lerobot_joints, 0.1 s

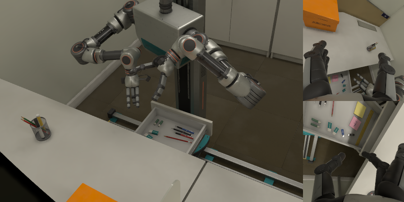R joints 70 12 -90 136 57 -94 72, 364 69 341, 18 25 -95, 63 71 30, 42, tips 0 -30 145, 23 103 129, 0 29 147, -23 102 129. L joints 57 77 -11 133 -100 82 -24, 471 320 658, 83 -21 -51, 4 -90 43, 126, tips 0 76 145, 23 -74 147, 0 -74 147, -23 -74 147. Torso joints 591. Base. Camera 1110 1224 1563, -44 -60 -67, -75 65 -8
{"right_j1.pos": 69.9, "right_j2.pos": 12.4, "right_j3.pos": -90.2, "right_j4.pos": 136.4, "right_j5.pos": 56.6, "right_j6.pos": -93.9, "right_j7.pos": 71.7, "right_grip.pos": 33, "right_thumb_x.pos": 0.0, "right_thumb_y.pos": -30.4, "right_thumb_z.pos": 144.7, "right_index_x.pos": 23.0, "right_index_y.pos": 102.8, "right_index_z.pos": 128.8, "right_middle_x.pos": 0.0, "right_middle_y.pos": 29.0, "right_middle_z.pos": 146.6, "right_ring_x.pos": -23.0, "right_ring_y.pos": 102.5, "right_ring_z.pos": 129.1, "left_j1.pos": 57.3, "left_j2.pos": 76.6, "left_j3.pos": -11.4, "left_j4.pos": 132.7, "left_j5.pos": -99.7, "left_j6.pos": 81.8, "left_j7.pos": -23.7, "left_grip.pos": 100, "left_thumb_x.pos": 0.0, "left_thumb_y.pos": 75.8, "left_thumb_z.pos": 144.9, "left_index_x.pos": 23.0, "left_index_y.pos": -74.1, "left_index_z.pos": 146.5, "left_middle_x.pos": 0.0, "left_middle_y.pos": -74.1, "left_middle_z.pos": 146.5, "left_ring_x.pos": -23.0, "left_ring_y.pos": -74.1, "left_ring_z.pos": 146.5, "t1.pos": 591.2, "forward.pos": 0.0, "left.pos": 0.0, "turn_left.pos": 0.0}

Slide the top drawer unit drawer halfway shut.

{"right_j1.pos": 62.9, "right_j2.pos": 13.0, "right_j3.pos": -92.4, "right_j4.pos": 139.1, "right_j5.pos": 51.6, "right_j6.pos": -91.0, "right_j7.pos": 78.0, "right_grip.pos": 33, "right_thumb_x.pos": 0.0, "right_thumb_y.pos": -30.1, "right_thumb_z.pos": 144.7, "right_index_x.pos": 23.0, "right_index_y.pos": 102.8, "right_index_z.pos": 128.7, "right_middle_x.pos": 0.0, "right_middle_y.pos": 28.6, "right_middle_z.pos": 146.5, "right_ring_x.pos": -23.0, "right_ring_y.pos": 103.0, "right_ring_z.pos": 129.0, "left_j1.pos": 57.3, "left_j2.pos": 76.7, "left_j3.pos": -11.4, "left_j4.pos": 132.8, "left_j5.pos": -99.8, "left_j6.pos": 81.7, "left_j7.pos": -23.7, "left_grip.pos": 100, "left_thumb_x.pos": 0.0, "left_thumb_y.pos": 75.8, "left_thumb_z.pos": 144.9, "left_index_x.pos": 23.0, "left_index_y.pos": -74.1, "left_index_z.pos": 146.5, "left_middle_x.pos": 0.0, "left_middle_y.pos": -74.1, "left_middle_z.pos": 146.5, "left_ring_x.pos": -23.0, "left_ring_y.pos": -74.1, "left_ring_z.pos": 146.5, "t1.pos": 591.2, "forward.pos": 0.0, "left.pos": 0.0, "turn_left.pos": 0.0}
